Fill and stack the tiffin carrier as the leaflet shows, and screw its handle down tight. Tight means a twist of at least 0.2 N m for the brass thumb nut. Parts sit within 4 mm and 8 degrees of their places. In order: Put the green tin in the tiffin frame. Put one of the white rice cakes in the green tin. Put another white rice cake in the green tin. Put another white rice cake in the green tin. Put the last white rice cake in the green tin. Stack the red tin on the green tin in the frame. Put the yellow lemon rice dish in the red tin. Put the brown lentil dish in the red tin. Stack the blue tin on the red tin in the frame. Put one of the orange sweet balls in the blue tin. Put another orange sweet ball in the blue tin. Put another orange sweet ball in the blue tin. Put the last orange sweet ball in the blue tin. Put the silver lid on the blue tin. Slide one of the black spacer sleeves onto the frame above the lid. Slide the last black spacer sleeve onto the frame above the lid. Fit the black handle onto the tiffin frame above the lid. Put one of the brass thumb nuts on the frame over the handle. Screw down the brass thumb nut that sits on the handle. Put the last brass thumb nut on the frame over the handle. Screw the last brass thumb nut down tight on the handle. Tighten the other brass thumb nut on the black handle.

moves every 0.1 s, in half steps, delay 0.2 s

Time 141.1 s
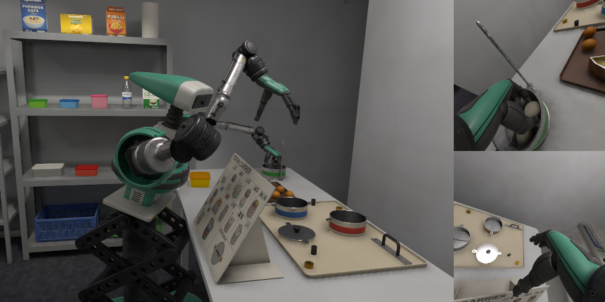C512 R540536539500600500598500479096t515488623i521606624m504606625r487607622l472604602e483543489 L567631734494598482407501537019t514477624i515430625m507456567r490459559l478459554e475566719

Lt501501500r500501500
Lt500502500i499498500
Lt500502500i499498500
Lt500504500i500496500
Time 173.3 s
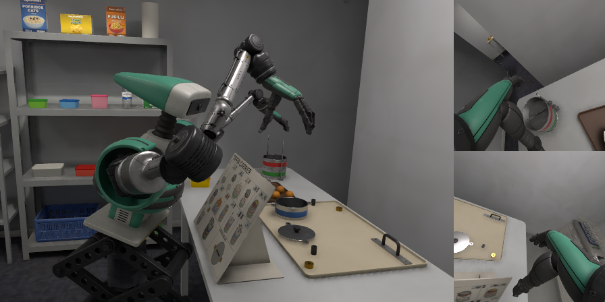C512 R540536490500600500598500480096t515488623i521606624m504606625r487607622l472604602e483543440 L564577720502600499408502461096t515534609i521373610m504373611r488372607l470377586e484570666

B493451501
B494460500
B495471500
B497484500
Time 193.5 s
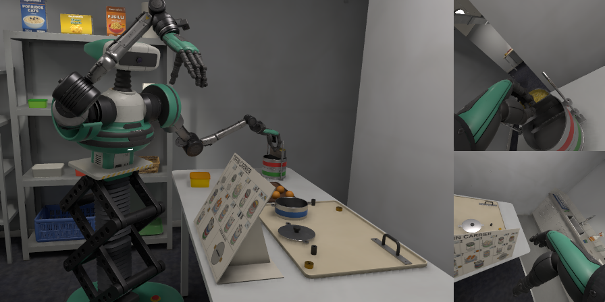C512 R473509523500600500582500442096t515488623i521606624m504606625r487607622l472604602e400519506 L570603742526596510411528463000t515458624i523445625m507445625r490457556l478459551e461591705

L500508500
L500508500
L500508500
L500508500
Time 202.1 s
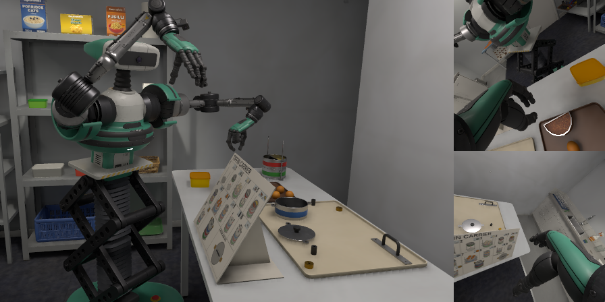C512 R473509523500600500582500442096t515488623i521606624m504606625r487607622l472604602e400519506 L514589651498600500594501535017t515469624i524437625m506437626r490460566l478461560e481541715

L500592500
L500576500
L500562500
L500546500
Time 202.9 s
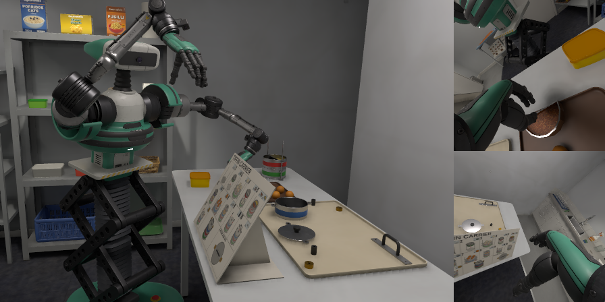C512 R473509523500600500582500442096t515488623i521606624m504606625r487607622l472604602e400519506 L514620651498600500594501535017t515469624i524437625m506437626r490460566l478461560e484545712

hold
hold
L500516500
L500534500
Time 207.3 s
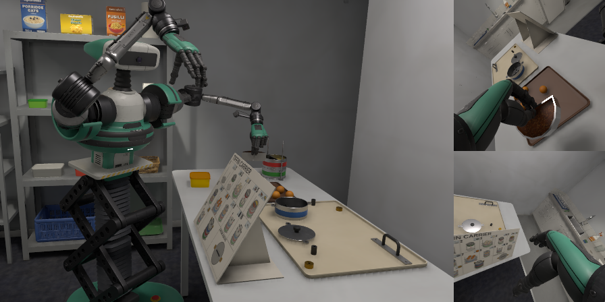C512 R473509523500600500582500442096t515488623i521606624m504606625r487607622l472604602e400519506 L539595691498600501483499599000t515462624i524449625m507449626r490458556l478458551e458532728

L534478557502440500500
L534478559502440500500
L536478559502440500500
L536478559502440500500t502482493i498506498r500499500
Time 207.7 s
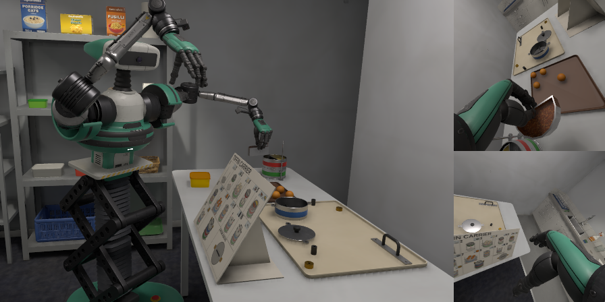C512 R473509523500600500582500442096t515488623i521606624m504606625r487607622l472604602e400519506 L546591703497600502442497581000t515462624i524449625m507449626r490458556l478458551e454529729

L534478559502440500500
L534478557502442502500
L536478557502442502500
L536480557502440502500
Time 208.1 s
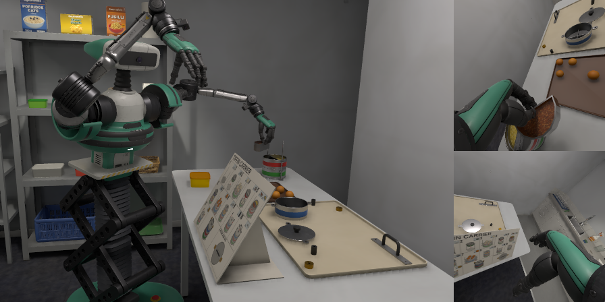C512 R473509523500600500582500442096t515488623i521606624m504606625r487607622l472604602e400519506 L554587716495600500412496548000t515462624i524448626m507449626r490457556l478458551e453525729

L531482554502440502500
L528486546502442500500
L522492537502442500500e520488488
L517496530502442502500
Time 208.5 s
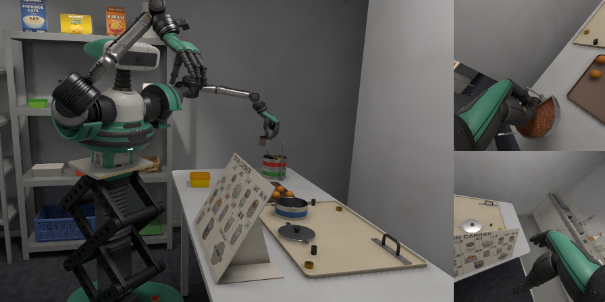C512 R473509523500600500582500442096t515488623i521606624m504606625r487607622l472604602e400519506 L562583728494600498400494506000t515462624i524448626m507449626r490457556l478458551e457521727

L517502528502454502500
L517508528502470502500
L517528532500484500500
L517548532500494500500
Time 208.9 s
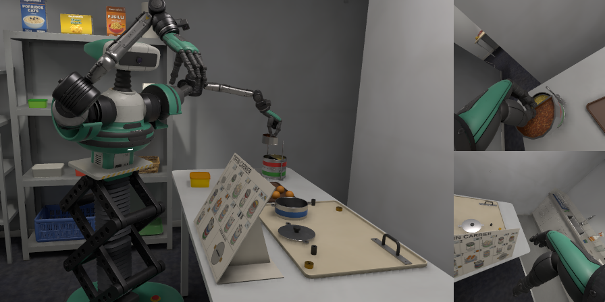C512 R473509523500600500582500442096t515488623i521606624m504606625r487607622l472604602e400519506 L566582735494600496406493467000t515462624i524448626m507449626r490457556l478458551e462519724

L512560522
L506560509
L500550502
L498536500
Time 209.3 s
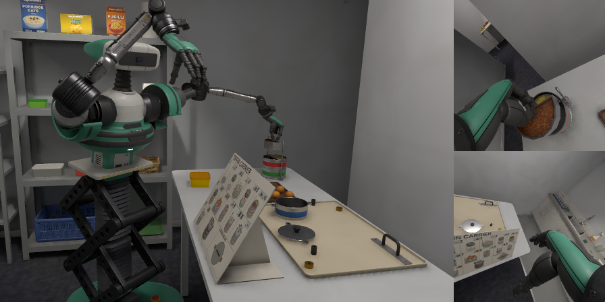C512 R473509523500600500582500442096t515488623i521606624m504606625r487607622l472604602e400519506 L570592741494600496409493460000t515462624i524448626m507449626r490457556l478458551e467525723

L498518500
hold
hold
hold
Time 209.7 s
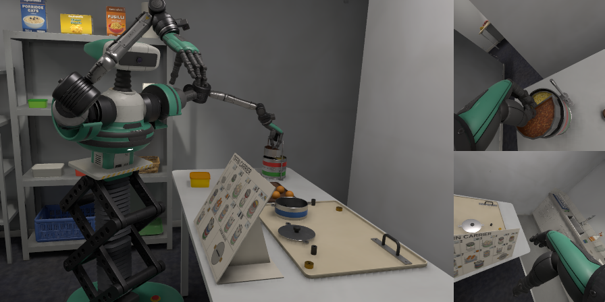C512 R473509523500600500582500442096t515488623i521606624m504606625r487607622l472604602e400519506 L570600742494600496408493460000t515462624i524448626m507449626r490457556l478458551e469527723

hold
L500502500498504500500
L502506500498508500500
L502508498498506498500
L502508498498504498500
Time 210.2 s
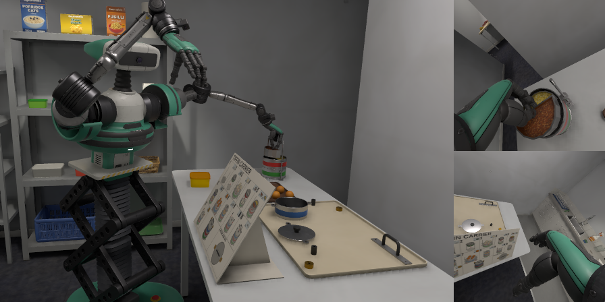C512 R473509523500600500582500442096t515488623i521606624m504606625r487607622l472604602e400519506 L570601742494600495408493462000t515462624i524448626m507449626r490457556l478458551e469528723

L500508500
L500510500
L498510500m498508496
L498510500
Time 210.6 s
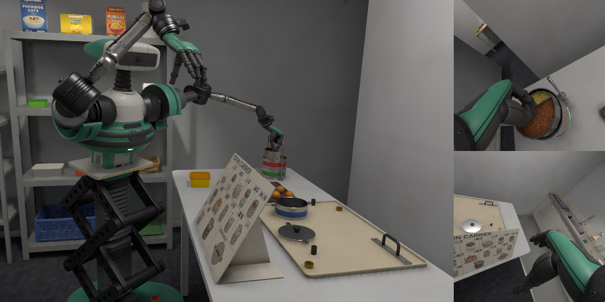C512 R473509523500600500582500442096t515488623i521606624m504606625r487607622l472604602e400519506 L570603741494600495407493465000t515462624i524448626m507449626r490457556l478458551e469529722

L498508500
L498508498m499507497
L498510498
L498510498
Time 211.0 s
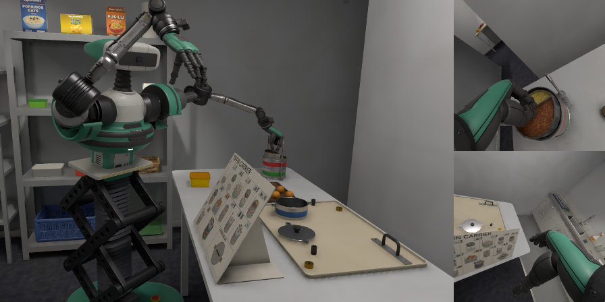C512 R473509523500600500582500442096t515488623i521606624m504606625r487607622l472604602e400519506 L570605741495600495407493465000t515462624i524448626m506449626r490457556l478458551e470530722

L498510500
L498508498
L498508498
L498508500
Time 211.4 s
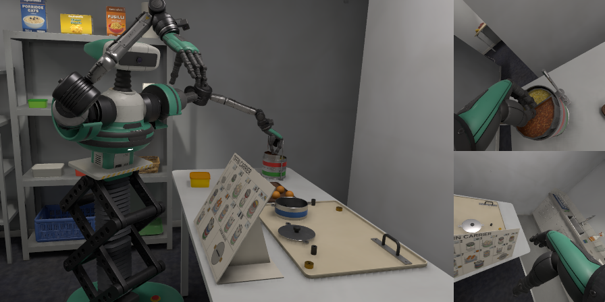C512 R473509523500600500582500442096t515488623i521606624m504606625r487607622l472604602e400519506 L570608741494600495407493465000t515462624i524448626m506449626r490457556l478458551e470530722

L500510500
L500510500
L500508500
L500508502500502500500t501486495i499505498m500505498
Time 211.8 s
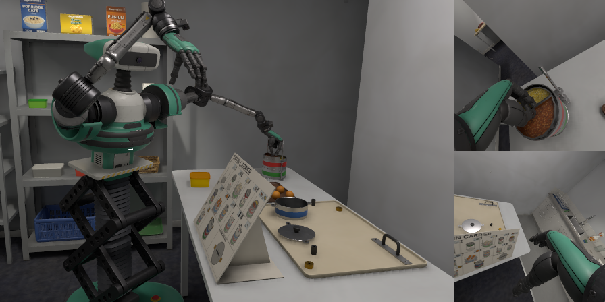C512 R473509523500600500582500442096t515488623i521606624m504606625r487607622l472604602e400519506 L569610741494600495407493465000t515462624i524448626m506449626r490457556l478458551e470531722

L500504500t500495498i500502499m500502499
L500498498t500501500i500499500m500499500
Lt500501500i500498500
L500498500t500501500i500498500m500498500
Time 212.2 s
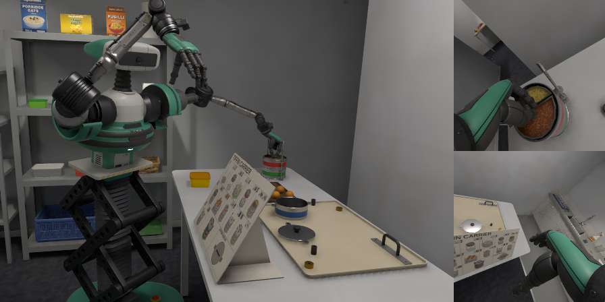C512 R473509523500600500582500442096t515488623i521606624m504606625r487607622l472604602e400519506 L570612741494600495406493466000t515462624i524448626m506448626r490457556l478458551e471532722

Lt500502500i500496500m500496500r500501501l500500501
Lt500505500i500493500m500492499r500502503l500501504
Lt500503500r500503504l501503504
Lt500501500r500501506l500501504
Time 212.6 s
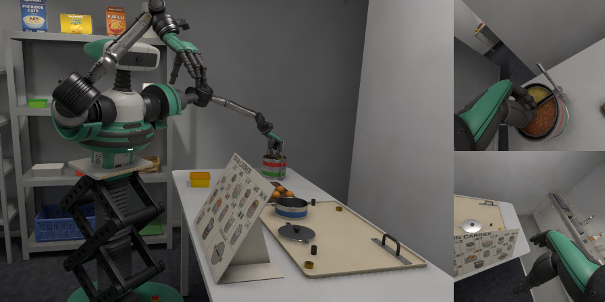C512 R473509523500600500582500442096t515488623i521606624m504606625r487607622l472604602e400519506 L570612741494600495406493466005t515465624i524445626m506445626r490458557l478458551e471532722

L500494500l500500503
L500470500r500500502l500500503
L500440498r500500502
L499412494r500500502l500500502
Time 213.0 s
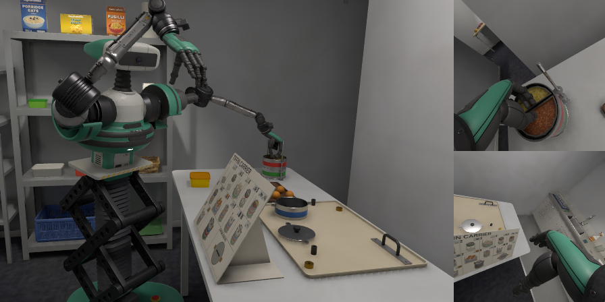C512 R473509523500600500582500442096t515488623i521606624m504606625r487607622l472604602e400519506 L570611741494600495406493466013t515467624i524440626m506439625r490459563l478460556e471532722

L499396482r500500502l501500502
L499394458r500500502
L501402435
L501426419
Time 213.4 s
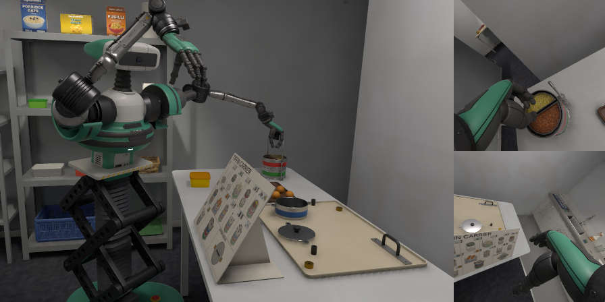C512 R473509523500600500582500442096t515488623i521606624m504606625r487607622l472604602e400519506 L570595739495600495406493466013t515467624i524440626m506439625r490459565l478460559e467526723

L499450411500504502500t500503500i500497500m500497500
L499472409500524500500t500508500i500492500m500492500
L499486409500546498500t500513500i500487500m500487500
L500494401498558498500t500516500i500484500m500484500
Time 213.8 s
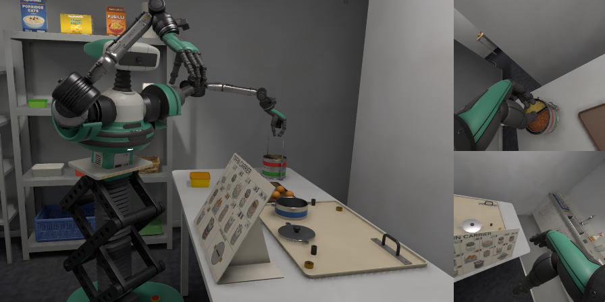C512 R473509523500600500582500442096t515488623i521606624m504606625r487607622l472604602e400519506 L570578723494600495406493467014t515467624i524439626m506439625r490459566l479461560e464520723

L500502391498562498500t500518500i500483500m500483500
L499512383500562498500t500518500i500483500m500483500
L500518376500558498500t500518500i500483500m500483500
L499524374498552498500t500516500i500483500m500483500
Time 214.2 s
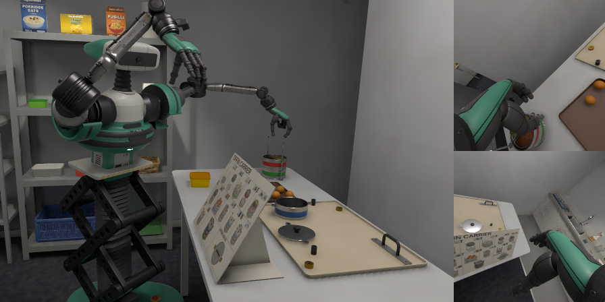C512 R473509523500600500582500442096t515488623i521606624m504606625r487607622l472604602e400519506 L569576702494600498400495505050t515485625i524421626m506420625r490459566l479461560e465522723

L499528374498546498500t500515498i500485498m500485499
L500530376498544498500m500490500
L498532377500544498500
L498532377498548498500
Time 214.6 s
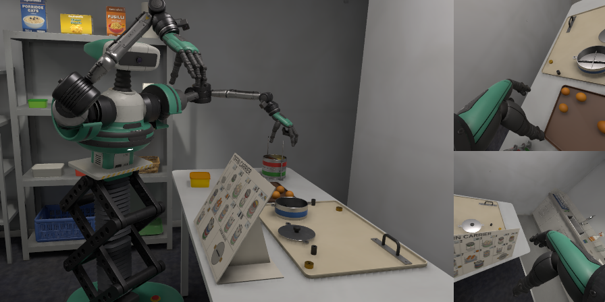C512 R473509523500600500582500442096t515488623i521606624m504606625r487607622l472604602e400519506 L569582672496600500411496546096t515509624i524397625m506396625r490459566l479461560e475533720

L500532376497550496500
L500534380497554496500
L499536383497560496500
L498534393496564499500
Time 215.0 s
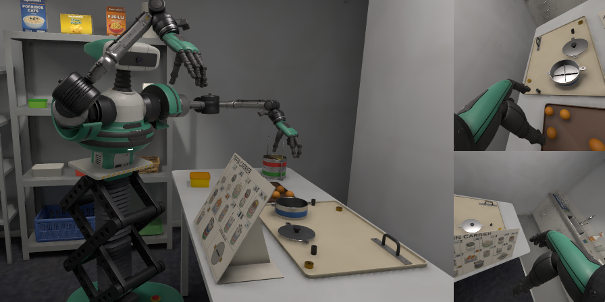C512 R473509523500600500582500442096t515488623i521606624m504606625r487607622l472604602e400519506 L568589645497600500434498575096t515512623i524398626m506393626r490459566l479461560e486548709

L498534403496560499500e545544415
L499538407498542498500e536530423
L499542407500522498500
L497550411
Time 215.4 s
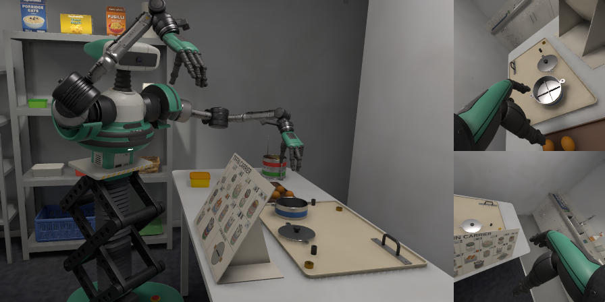C512 R473509523500600500582500443096t515488623i521606624m504606625r487607622l472604602e400519506 L568596623498600498472501596096t515512623i524398626m506393626r490459566l479461560e496559692

L501552419
L500556439
L499554460
L499548480
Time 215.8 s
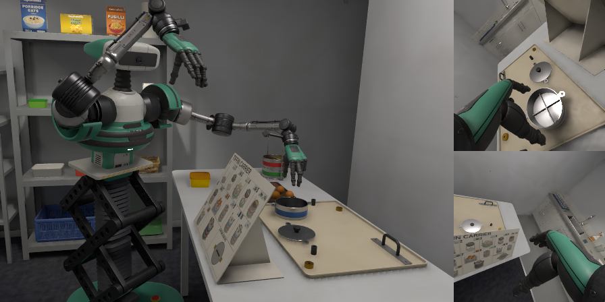C512 R473509523500600500582500442096t515488623i521606624m504606625r487607622l472604602e400519506 L568606606498600499478501597096t515512623i524398626m506393626r490459566l479461560e499563681

L499538494
L500520500
hold
hold
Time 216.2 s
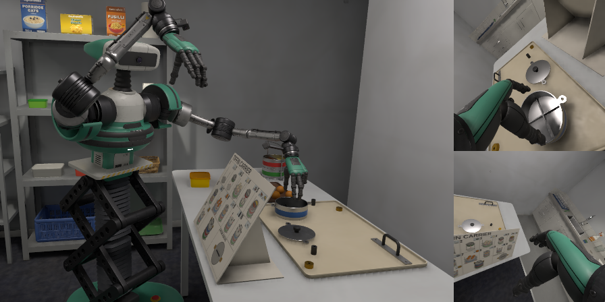C512 R473509523500600500582500442096t515488623i521606624m504606625r487607622l472604602e400519506 L567616601499600499477501597096t515512623i524398626m506393626r490459566l479461560e499567676

hold
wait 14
Lt500502500i500494498
Lt501508497i499487494m500495497r499499505l500501502
Lt500515492i498480488m499487491r498489531l500500518
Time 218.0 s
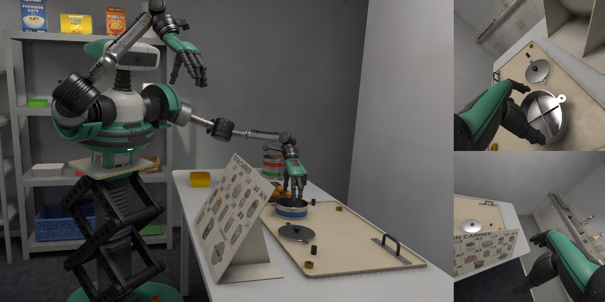C512 R473509523500600500582500442096t515488623i521606624m504606625r487607622l472604602e400519506 L567617600499600499477501597096t515512623i524398625m506393626r490459566l479461560e499568676

Lt501519487i498481487m498484489r495453548l496477541
Lt499515488i498485487m498486489r496419532l492434535
Lt500509492i499491491m499490492r500429507l490417502
Lm500493494l492442482
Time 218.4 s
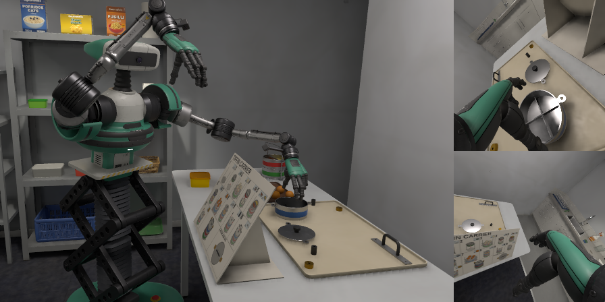C512 R473509523500600500582500442096t515488623i521606624m504606625r487607622l472604602e400519506 L567617600499600499477501597096t516530613i522377613m505379616r487432611l477450594e499568676

Lt500502498r502485493l500480486
Lr500491495l501494493
L500514500
L500538502t500499500i500500501r499500500l500500499
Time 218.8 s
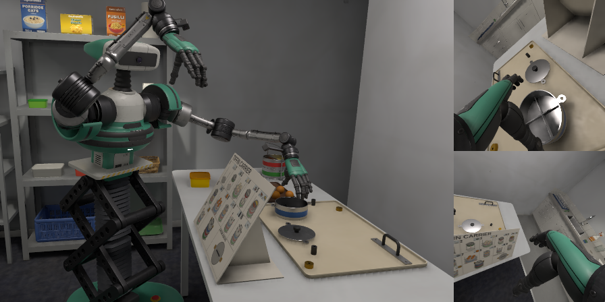C512 R473509523500600500582500442096t515488623i521606624m504606625r487607622l472604602e400519506 L567617600499600498477501597096t515536607i521370607m504370608r488373607l469378587e499568676

L498550502t500495504i500505504m500504504r500505504l502505505
L498544502l502505506
L500532500t500497504i500505504m500505504r500505504l501506506
L500520500t500498502i500503503m500505504r500504504l500505505
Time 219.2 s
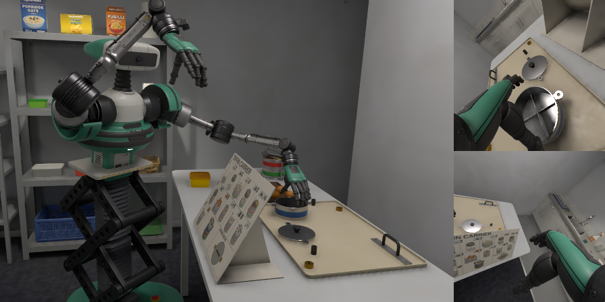C512 R473509523500600500582500442096t515488623i521606624m504606625r487607622l472604602e400519506 L567624601499600499477501597096t515534609i521373609m504372610r487373607l471381591e498570675

L500510500t500497502i500503503m500505504r500504504l500505504
Lt500496503i500504504m500505504r500505504l500505504
Li500505504m500505504r500506504l500505503
Lt500500501i500506504m500505503r500506504l500505504
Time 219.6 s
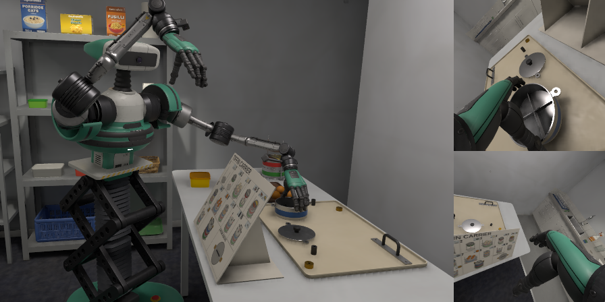C512 R473509523500600500582500442096t515488623i521606624m504606625r487607622l472604602e400519506 L567628601499600498477501597096t515530612i521378613m504378616r487378612l472388597e498572674

Lt500503497i500506504m500505503r500505503l500505504
Lt500501499i500501501m500501500r500504503l500501501
Lt500490505i500505502m500503500r500503502l500497498
L498500502t500480509i500510503m500505501
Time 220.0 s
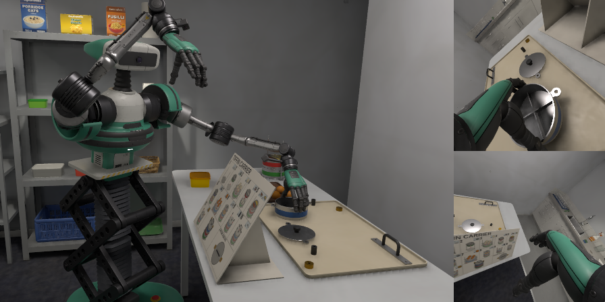C512 R473509523500600500582500442096t515488623i521606624m504606625r487607622l472604602e400519506 L567628600499600498477501597096t515531612i521383618m504383619r488385617l472394601e498572674

Lt501475510i500514505m500508502r500506502
Lt500479507r500507502
L500482500t500477507i499517506m500512504l500502501
L500452500t499478506
